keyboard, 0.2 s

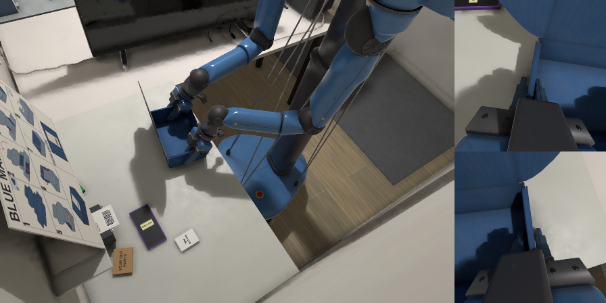R -124 1051 800, -51 85 -13, -42 -12 90, 23. L -38 1041 590, -46 84 -30, -40 11 91, 17. Base. Camera 1877, 9 85 52, 99 -11 0

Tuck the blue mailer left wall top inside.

R> a1 r5 s1 l1 x1 L> a2 r14 w1 j1 z10
